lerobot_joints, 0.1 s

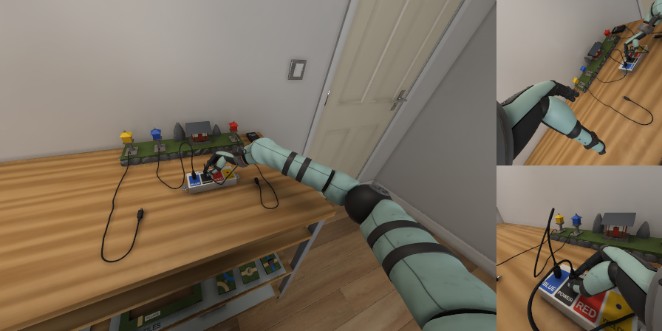R joints 79 46 -54 75 115 -46 41, 657 -25 48, -20 73 -65, 95 30 4, 2, tips 14 30 104, 13 53 107, 6 38 53. L joints 127 94 -66 110 139 -110 75, 456 271 312, 0 0 -100, -99 16 0, 81, tips 13 10 103, 18 -89 104, 3 -90 105. Torso joints 159. Base. Camera 211 -24 406, 77 -24 -60, -26 -96 6
{"right_j1.pos": 79.5, "right_j2.pos": 45.8, "right_j3.pos": -54.3, "right_j4.pos": 75.2, "right_j5.pos": 114.6, "right_j6.pos": -45.5, "right_j7.pos": 40.8, "right_grip.pos": 3, "right_thumb_x.pos": 14.3, "right_thumb_y.pos": 30.4, "right_thumb_z.pos": 103.9, "right_index_x.pos": 13.2, "right_index_y.pos": 52.6, "right_index_z.pos": 106.8, "right_middle_x.pos": 5.8, "right_middle_y.pos": 37.6, "right_middle_z.pos": 52.5, "left_j1.pos": 127.3, "left_j2.pos": 94.4, "left_j3.pos": -65.7, "left_j4.pos": 110.0, "left_j5.pos": 139.3, "left_j6.pos": -110.3, "left_j7.pos": 75.2, "left_grip.pos": 100, "left_thumb_x.pos": 12.7, "left_thumb_y.pos": 10.3, "left_thumb_z.pos": 103.3, "left_index_x.pos": 17.8, "left_index_y.pos": -89.0, "left_index_z.pos": 104.3, "left_middle_x.pos": 3.4, "left_middle_y.pos": -89.5, "left_middle_z.pos": 105.2, "t1.pos": 159.4, "forward.pos": 0.0, "left.pos": 0.0, "turn_left.pos": 0.0}

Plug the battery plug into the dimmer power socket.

{"right_j1.pos": 79.4, "right_j2.pos": 45.8, "right_j3.pos": -54.1, "right_j4.pos": 74.8, "right_j5.pos": 115.0, "right_j6.pos": -45.8, "right_j7.pos": 40.4, "right_grip.pos": 5, "right_thumb_x.pos": 14.3, "right_thumb_y.pos": 29.1, "right_thumb_z.pos": 102.9, "right_index_x.pos": 13.2, "right_index_y.pos": 53.6, "right_index_z.pos": 105.8, "right_middle_x.pos": 5.7, "right_middle_y.pos": 37.4, "right_middle_z.pos": 53.1, "left_j1.pos": 127.3, "left_j2.pos": 94.4, "left_j3.pos": -65.7, "left_j4.pos": 110.0, "left_j5.pos": 139.2, "left_j6.pos": -110.3, "left_j7.pos": 75.2, "left_grip.pos": 100, "left_thumb_x.pos": 12.7, "left_thumb_y.pos": 10.3, "left_thumb_z.pos": 103.3, "left_index_x.pos": 17.8, "left_index_y.pos": -89.0, "left_index_z.pos": 104.3, "left_middle_x.pos": 3.4, "left_middle_y.pos": -89.5, "left_middle_z.pos": 105.2, "t1.pos": 159.4, "forward.pos": 0.0, "left.pos": -0.1, "turn_left.pos": 0.0}
